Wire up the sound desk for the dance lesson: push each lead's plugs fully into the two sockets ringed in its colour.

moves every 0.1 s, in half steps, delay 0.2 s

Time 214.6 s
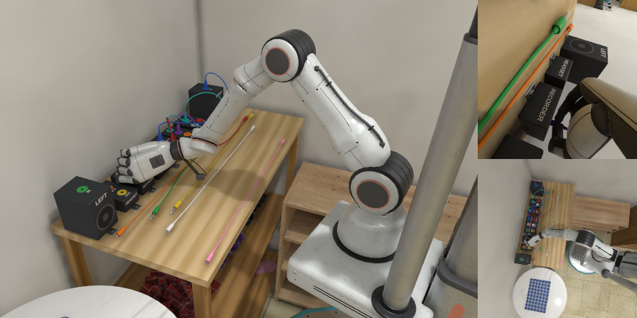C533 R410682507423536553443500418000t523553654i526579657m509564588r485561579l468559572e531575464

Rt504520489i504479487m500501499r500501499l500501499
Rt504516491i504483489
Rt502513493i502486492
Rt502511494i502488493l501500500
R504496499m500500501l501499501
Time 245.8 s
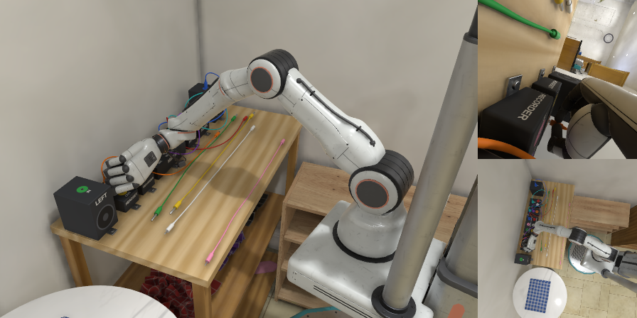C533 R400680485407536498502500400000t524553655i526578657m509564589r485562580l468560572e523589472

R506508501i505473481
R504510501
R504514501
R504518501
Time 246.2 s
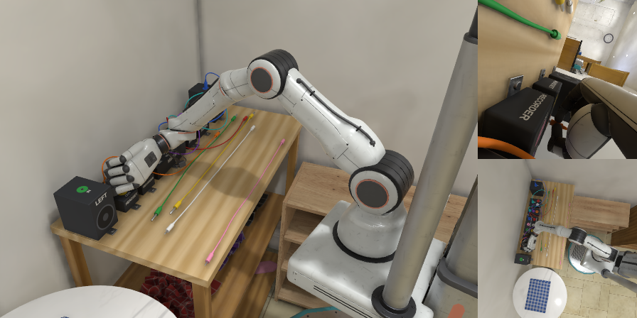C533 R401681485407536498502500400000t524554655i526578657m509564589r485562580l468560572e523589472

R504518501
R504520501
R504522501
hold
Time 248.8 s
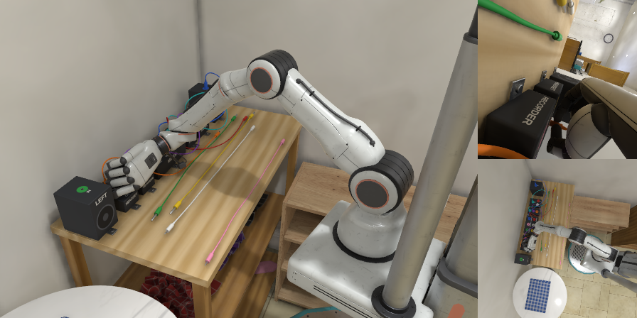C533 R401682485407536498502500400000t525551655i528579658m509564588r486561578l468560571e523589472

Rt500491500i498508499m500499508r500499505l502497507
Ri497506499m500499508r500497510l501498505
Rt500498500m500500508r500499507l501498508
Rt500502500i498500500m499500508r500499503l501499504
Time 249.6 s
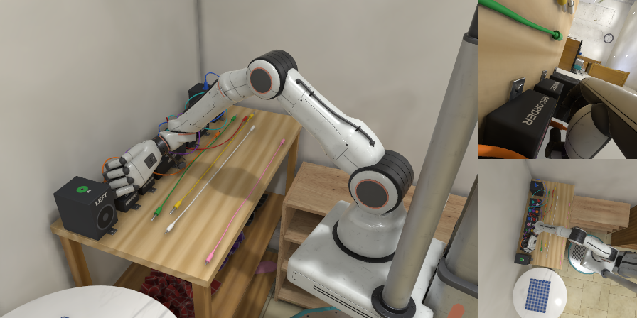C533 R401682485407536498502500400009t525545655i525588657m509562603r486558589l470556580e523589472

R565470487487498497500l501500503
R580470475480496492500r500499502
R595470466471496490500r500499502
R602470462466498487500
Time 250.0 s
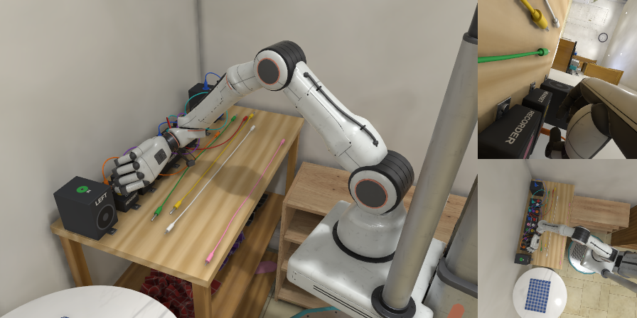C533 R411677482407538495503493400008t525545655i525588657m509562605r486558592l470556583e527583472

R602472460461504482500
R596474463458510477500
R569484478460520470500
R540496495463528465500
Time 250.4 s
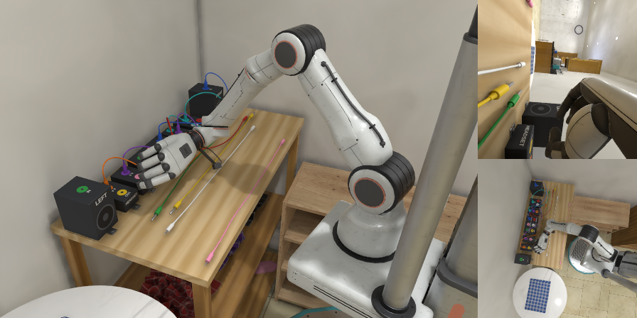C533 R433672474412545486498468405008t525545655i525588657m509562605r486557594l470556584e537573470

R519506510467532463500
R510512518469536462500
R509514521469538464500
R513514520469538466500
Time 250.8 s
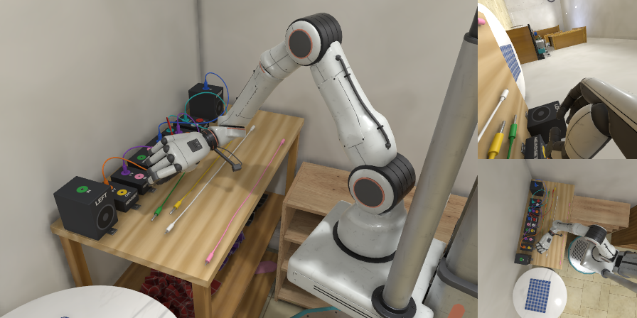C533 R441673474424564490467449421008t525545655i525588657m509562605r486557594l470556584e544566466

R517512519469538466500
R522510513468538467500
R523510511468538468500
R525512509468538470500
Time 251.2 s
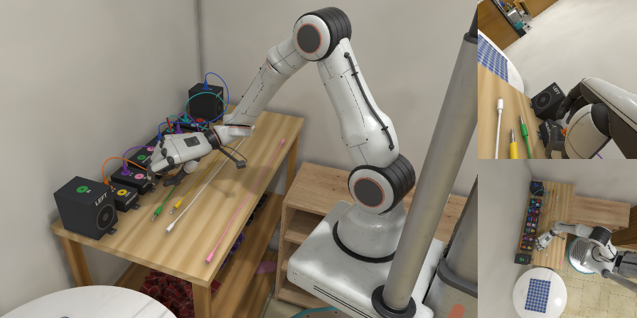C533 R444677479440580492434446448008t525545655i525588657m509562605r486557594l470556584e548562462

R523512511468540470500
R521512511468542470500
R521512511469544472500
R523514511471544474500
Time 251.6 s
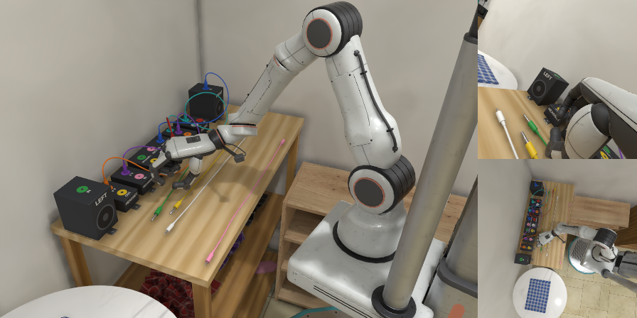C533 R450681481457589485412455485008t525545655i525588657m509562605r486557594l470556584e552558458

R523514511474544475500
R523514511474544475500
R523512509475540479500
R522512505479538482500
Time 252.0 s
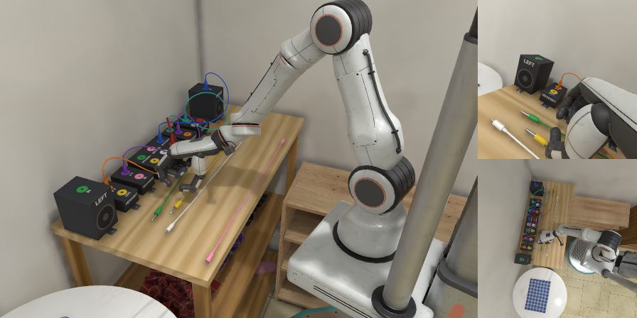C533 R455684483468592476407474524008t525545655i525588657m509562605r486557594l470556584e555555454

R517512504482534484500
R513510503487528487500
R510514500489522490500
R505514495492516494500
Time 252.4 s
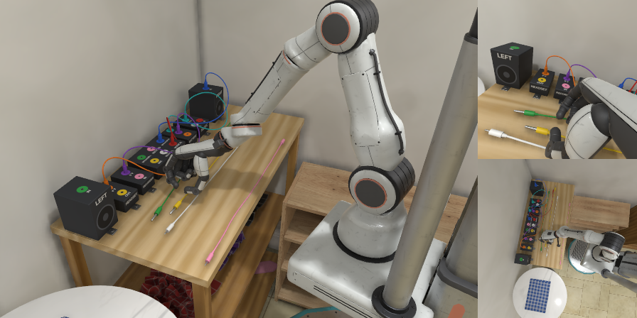C533 R459687484472591468415492552008t525545655i525588657m509562605r486557594l470556584e557554450

R503508495497510497500
R501502498
hold
hold
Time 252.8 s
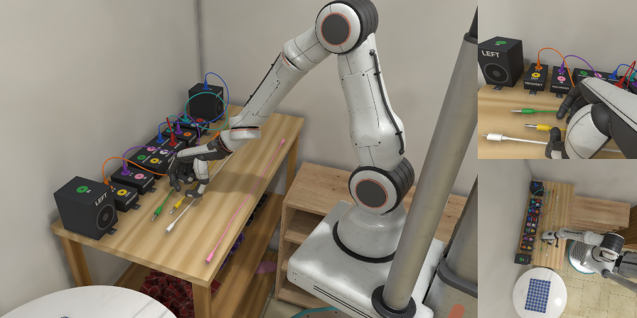C533 R460690483473590467421498561008t525545655i525588657m509562605r486557594l470556584e557553449

hold
hold
hold
R500498502
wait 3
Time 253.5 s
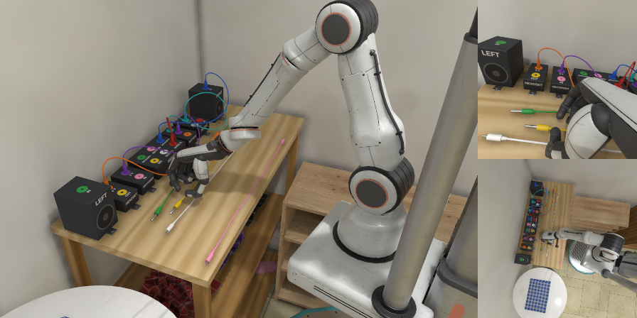C533 R460690484473591467421498561008t525545655i525588657m509562605r486557594l470556584e557553449

R495504489500496500500
R487508478500490498500
R481508474500488498500
R482508475500490500500
R490514484
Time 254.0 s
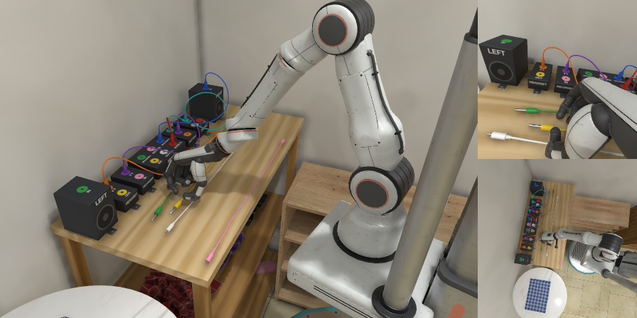C533 R458691481475591466418499557008t525545655i525588657m509562605r486557594l470556584e555554450

R499518494
R502518500
R502516501
R502516500
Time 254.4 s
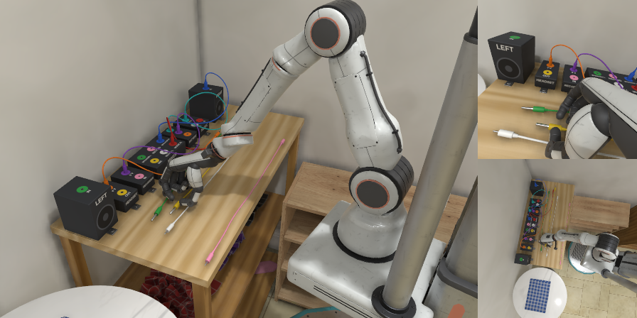C533 R456695478476591465416499554008t525545655i525588657m509562605r486557594l470556584e551556451

R502512500
hold
hold
hold
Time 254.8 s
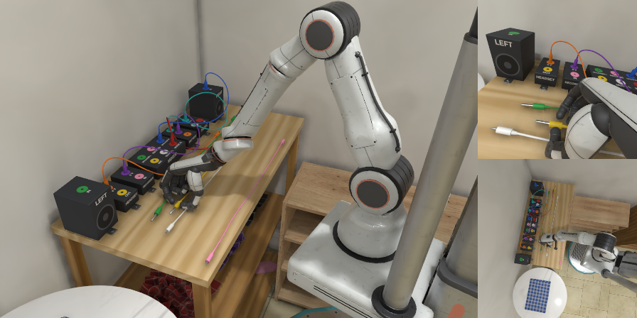C533 R456698478476591465416499555008t525545655i525588657m509562605r486557594l470556584e549557452

Rt499504500i500495500
hold
Rt499504500i500495500
Rt500503500i501495500
R502500500i501495500
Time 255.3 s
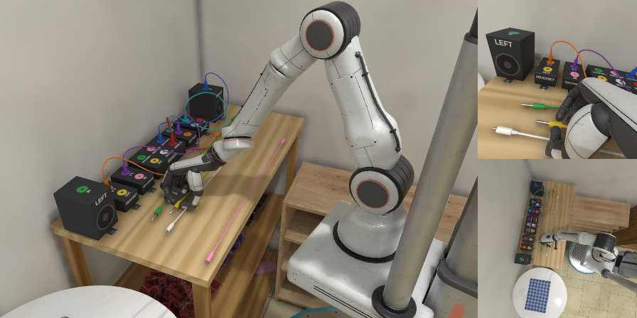C533 R456698478476591465416499555004t525548654i525584657m509562605r486557594l470556584e549557452

Rt499503500i500495500
Rt499500500i500499499
Rt500508497i501492496m500500498r500500498l500500498
Rt501516492i503484491m500500495r500500496l500500496
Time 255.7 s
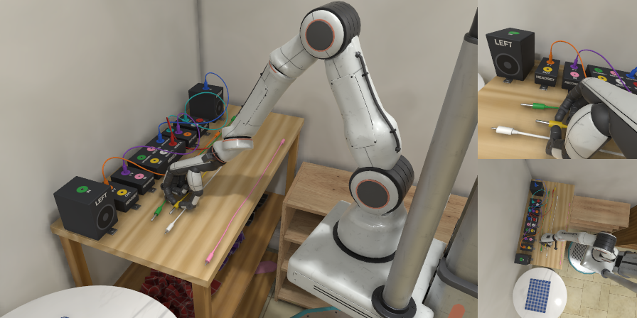C533 R456697478476591465416499555000t525549655i526580657m509562605r486557594l470556584e549557452

Rt502521489i504480488l501500496
R502500500t502520490i504481489m500500495r500500496l501501496
Rm500500496r500500496l501501496
Rt501518491i503484491m500500496r500500496
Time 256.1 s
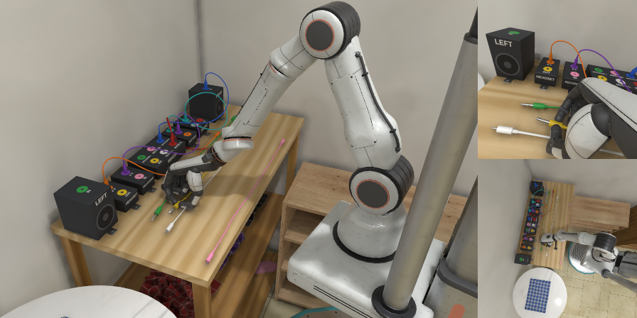C533 R456698478476591465416499555000t525551654i527578656m509562600r486557589l470556580e549557452

Rt502521490i504482490m500500496r499501496l500501497
Rm500500496r499501496l500501497
Ri504481489m500500496r500501496l500501497
Rm500500496r500501496l500501497
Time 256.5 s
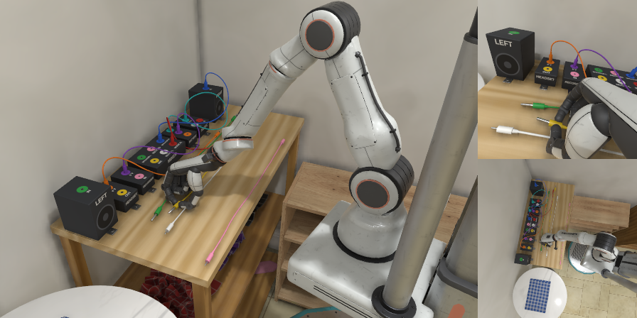C533 R456698478476591465416499555000t526551654i526578656m509562594r486558584l470558576e549557452

hold
Rm500501497r499502498l500501498
hold
hold
R501490498
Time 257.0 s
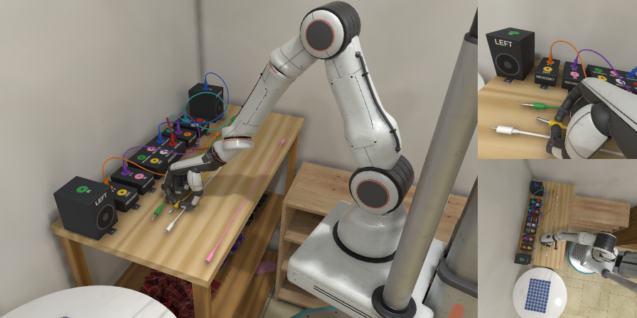C533 R456698478476591465416499555000t526551655i526578656m509563590r486559580l469559572e549557452

R501480496
R494474483500498500500t502519490i504482490m500501500r500502499
R486476466500496500500t501515493i503486493m500502499r500502498l500501499
R476484448500492500500t500511495i502490495m500502498
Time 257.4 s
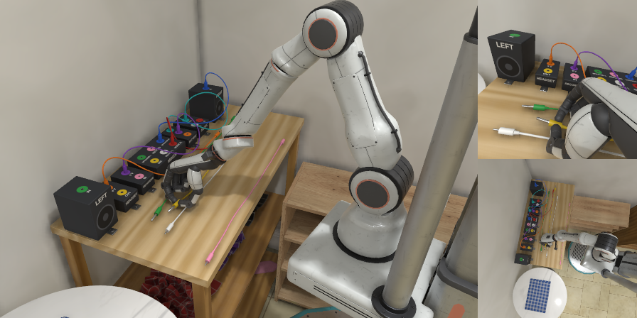C533 R456695477476591465416499555000t525551655i526578656m509563589r486560580l469559572e551556451

R470492433500490500500t500512494i502489494m500501499
R466496424500490500500t501514493i502487493l501499501
R465496420499490502500t502516492i503485492m500499501r500500501
R466498424499490502500t502518490i503483490
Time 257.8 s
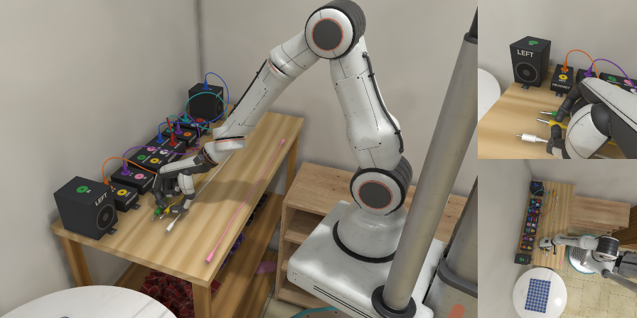C533 R450693465479591464413499550000t525551655i526578656m509565587r486562578l468560571e551555447

R467500428500490500500t502520490i502481489
R471502437500492500500t502521489i501480488
R478508448499494502500
R486514464499496502500t503521489
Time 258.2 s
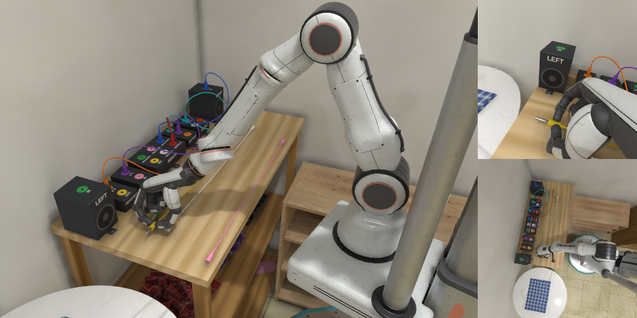C533 R443693448481591463410499543000t525551655i530578657m509564588r486561579l469559572e547556442

R493516479t503519490i503482489
R498512490t503518490i503483489
R502510500t502514493i503487492m500501499r499501498l500501499
R502504501t502510496i502491495
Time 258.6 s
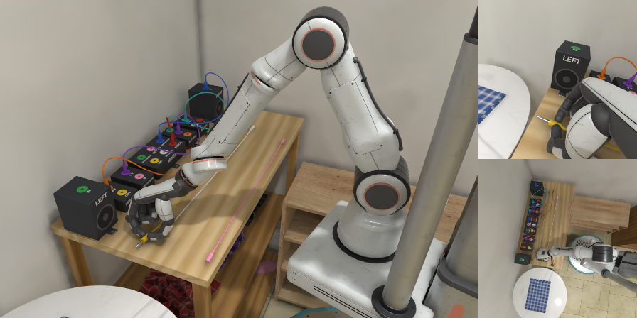C533 R440696441482591462409499541000t525551655i526578657m509564588r486561579l469559572e543557440

Rr500500499
Rt501512494i501489493m500499501l501499501
Rt501514493i502487492r500500501
Rt501512495i502489494
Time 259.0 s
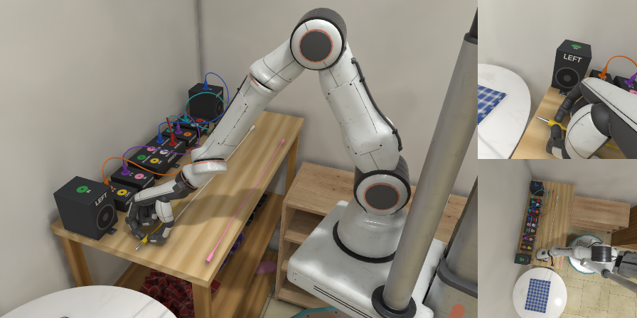C533 R439697441482591462409499541000t525551655i526578657m509565587r486562578l468560571e542558440

Rt501504498i501496498m500501500r500500499l500501500
Rt500499500i500501500m500501499r500500499
Rt500498500l500501499
Rt500498500i500502500
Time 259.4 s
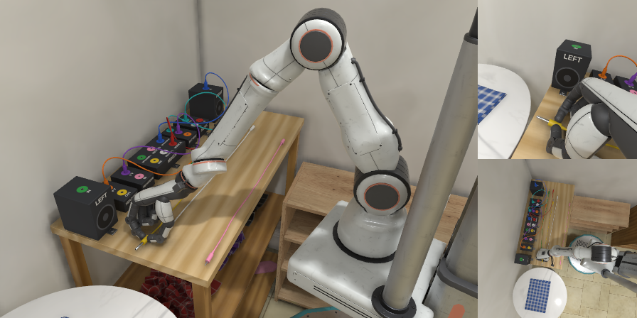C533 R439697441482591462409499541000t525551655i526578657m509564588r486561579l468560572e542558440

Rt500498500i500502500
Rt500495500i499508500m500499503r500499502l500499502
Rt499493500i499508500m500497509r500499505l501497507
Rt499496500m500498512r500497510l502496509
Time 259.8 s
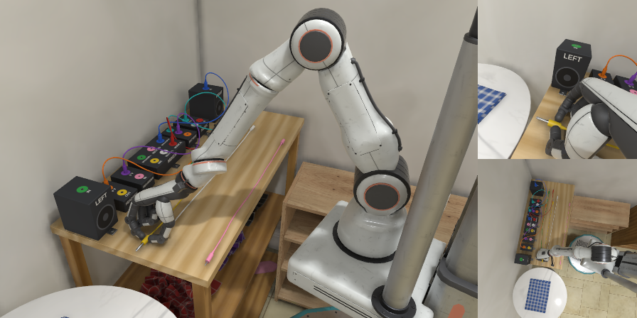C533 R440697441482591462409499541003t525548655i526581657m509565588r486561578l468561571e542558440

Rt499500500m500498511r500498506l502496506
Rt500503500m500500508l501499505
Ri500499500m500500503r500500503l501499504
Rm500500503l501500503
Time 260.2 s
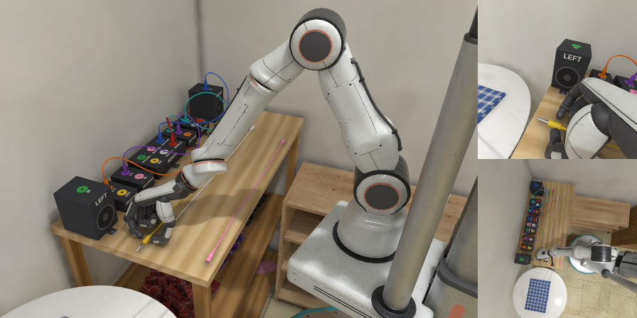C533 R440697441482591462409499541010t524544655i525588657m509562601r486558587l469556580e542558440

Rr500500503l501500503
Rm499500502r500500503
R502494501t499502500i500497500r500499504
R504476509t500504500i501494500
R507456523500504502500t500505500
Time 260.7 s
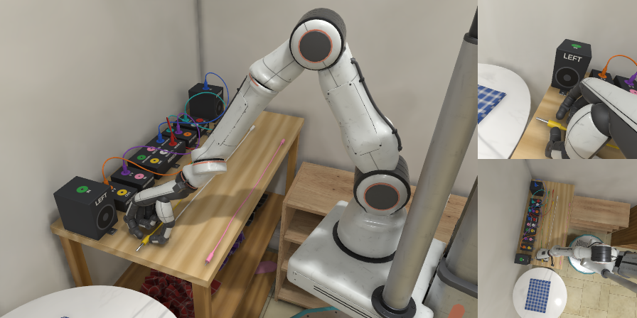C533 R439697441482591462409499541007t525546655i525588657m509561604r486558591l470556584e542558440

R517450554499512504500i500494500
R527456582497518507500t500503500
R535464607498522509500t500503499i500498499
R542470620497526507500t500500499i501497498
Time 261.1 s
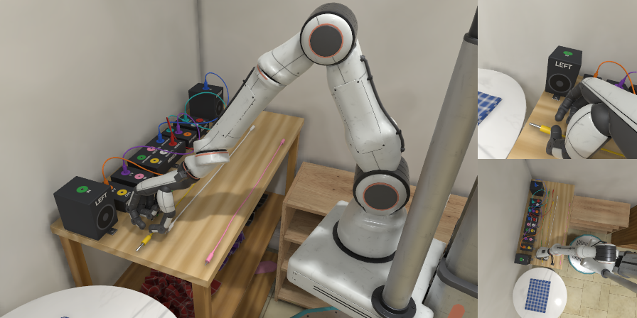C533 R441689450477590463412497546000t525551655i526581658m508561605r486557594l470556585e550554441

R547480621499526506500t500503498i501494497m500501498r500500498l500500498
R547488622499528504500t500499500i500499500m500501501r500499500l500499500
R547498621500530500500t500504499i501497499m500500499r500500498l500500498
R545504621501530498500t500501501i500502501m500500502r500500501l500500501
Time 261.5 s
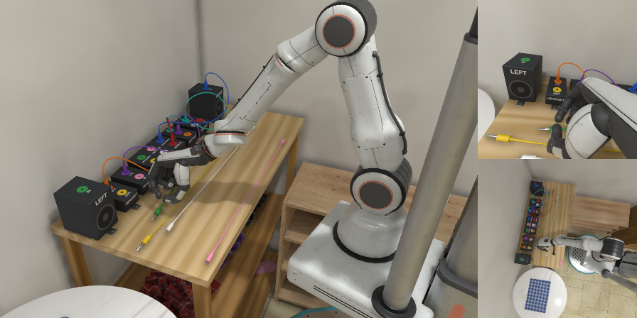C533 R448683472467588466420493560000t525552654i526579656m508561604r486557593l470556584e556553444

R545508623504532493500
R545510621503536487500i499502501
R544506619504538483500
R546502619505540478500
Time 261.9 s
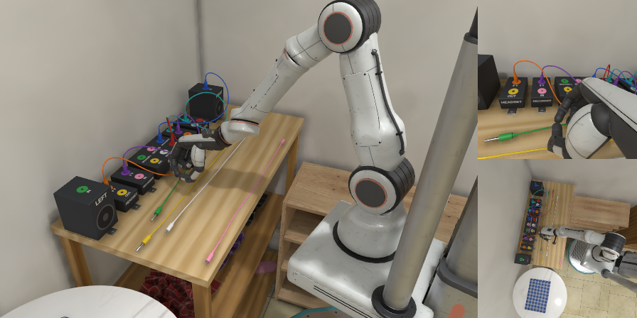C533 R457684499461588474436494576000t525554654i527579656m509562605r486557593l469555584e558553450

R547494614505542476500
R548490610502542475500
R553486611503540477500
R554482615502536481500
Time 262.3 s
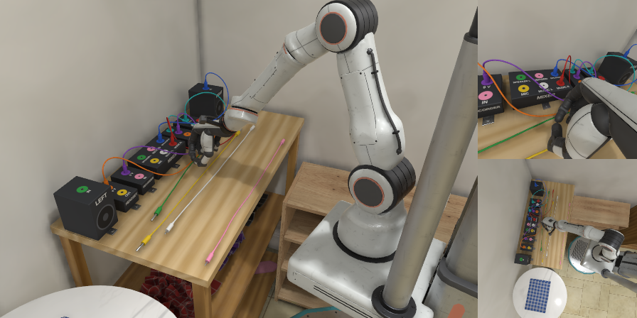C533 R469686527469594487463501593000t525554654i526579657m509562605r486557593l469555585e557555455

R555486614501534485500
R555494610501532487500
R555496610502530489500
R556496608503526493500
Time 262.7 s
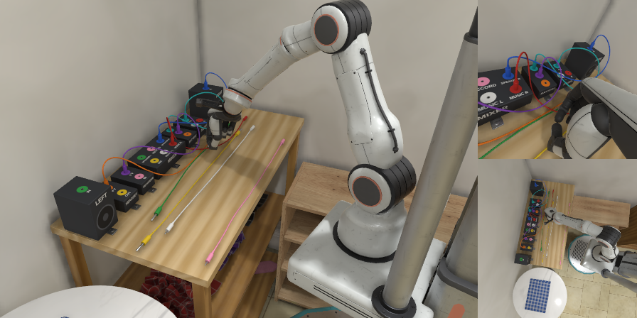C533 R481684551478597492489505599000t525554654i526579657m509562605r486557593l469555585e556559462

R558498606503524497500
R557498604504524499500
R555498604505522503500
R555498604505520505500
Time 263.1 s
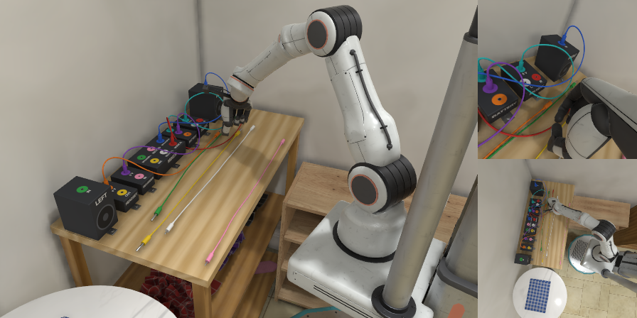C533 R493684575480598496508506599000t525554654i526579657m509562605r486557593l469555585e555565473

R557498602508518506500
R553498596508516508500
R550500589508514508500
R543502578510514508500
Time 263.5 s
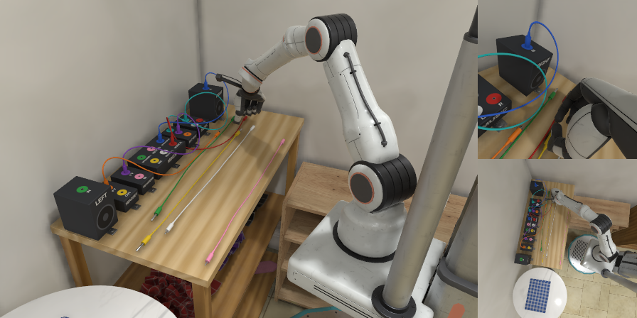C533 R503684595477597501521504598000t525554654i526579657m509562605r486557593l469555585e557570481

R538502565510512508500
R534504556510508506500
R527510543508506506500
R519516528
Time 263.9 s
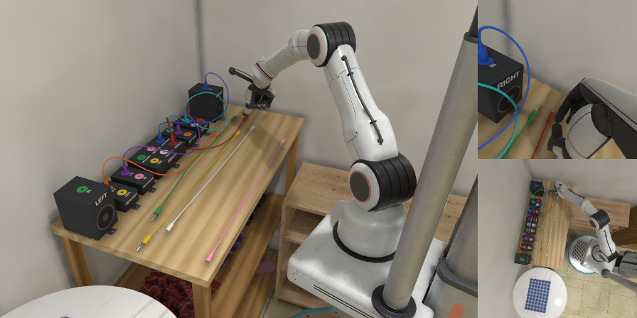C533 R512684612471595508530501595000t525554654i526579657m509562605r486557593l469555585e560576489

R509512514502502501500
hold
hold
hold
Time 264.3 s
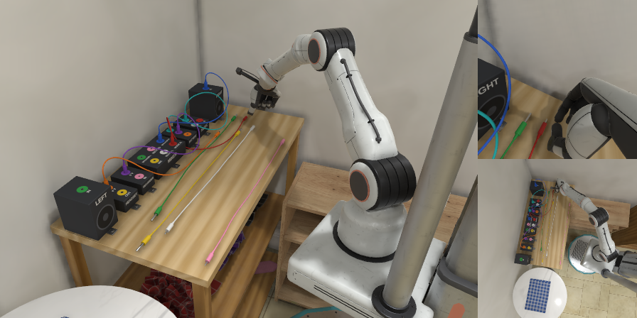C533 R516687620468594511532500595000t525554654i526579657m509562605r486557593l469555585e561580494

hold
hold
R497498497
hold
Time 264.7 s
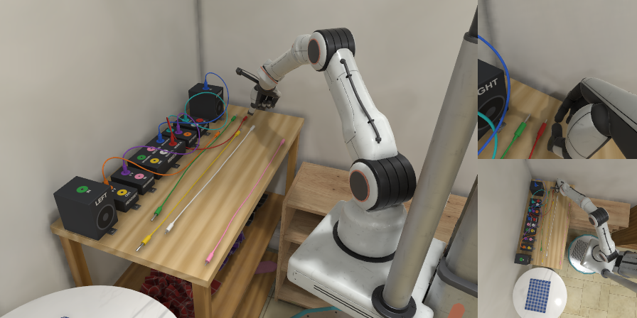C533 R516687620468594512533499594000t525554654i526579657m509562605r486557593l469555585e561580494

hold
Rl501500500
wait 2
R488500501502502500500
R475504506502506500500
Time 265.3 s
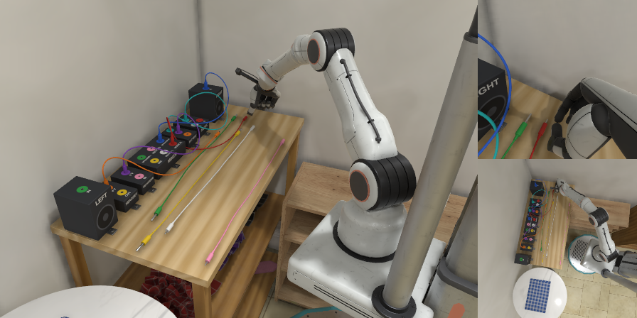C533 R516687620468594512533499594000t525554654i526579657m509562605r486557593l470555585e561581493

R465508510502506500500
R465508510502506501500
R469508509500506502500
R469506509502506500500
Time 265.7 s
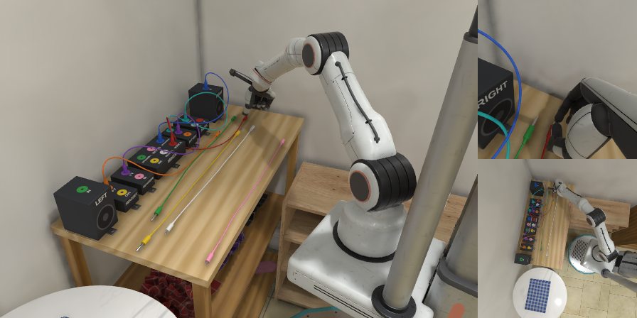C533 R510689622469594514536498593000t525554654i526579657m509562605r486557593l470555585e558583495

R479512505
R492520500
R501524498
R501520498
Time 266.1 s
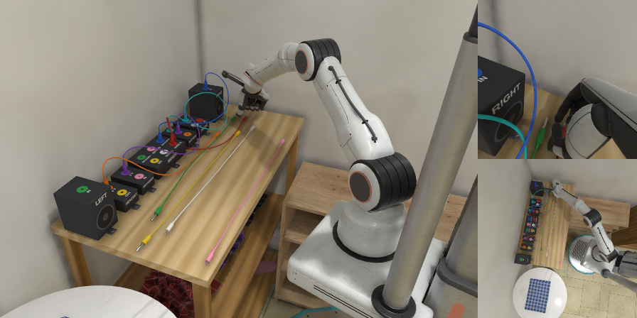C533 R505693624470594515539498592000t525554654i526579657m509562605r486557593l470555585e554589497

R500514498
R501510498
R505504497500488500500
R513500493500476500500
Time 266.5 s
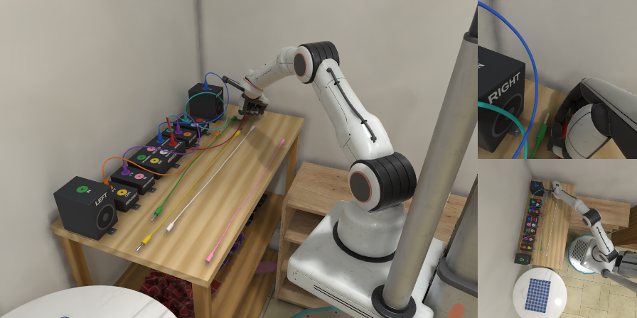C533 R505697624469594515539498592000t525554654i526579657m509562605r486557593l470555585e553591498

R517496494500472502500
R517496494500474502500
R515496494500476500500
R515496494500478500500
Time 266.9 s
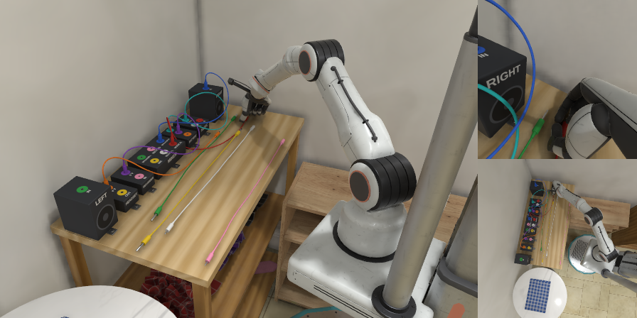C533 R507697623467594510524498597000t525554654i526579657m509562605r486557593l470555585e557589498

R514496497500478500500
R512496497500484502500
R505496497500492502500
R501496498
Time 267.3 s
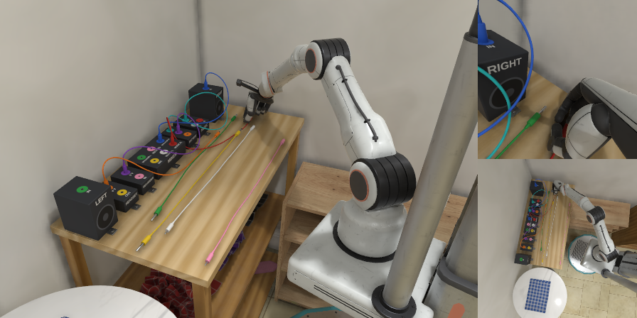C533 R510697622466594505508498600000t525554654i526579657m509562605r486557593l470555585e561589499

hold
hold
hold
R501474496497502503500t500495500i499505500
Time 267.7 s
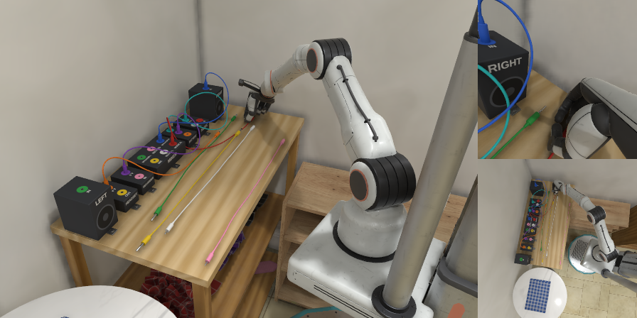C533 R510697622466594504506498600000t525554654i526579657m509562605r486557593l470555585e562589500

R501452494493506504500t500490500i499510500
R503452493483516508500
R503472487474526512500
R507484484469536509500
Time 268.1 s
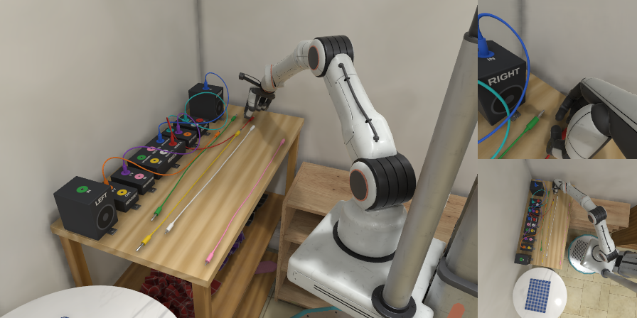C533 R510690621462593500512505599008t525546654i525588657m509562605r486557593l470555585e563586498

R507486484470542503500
R505488486476546495500
R504490489485548487500
R502492489490550484500
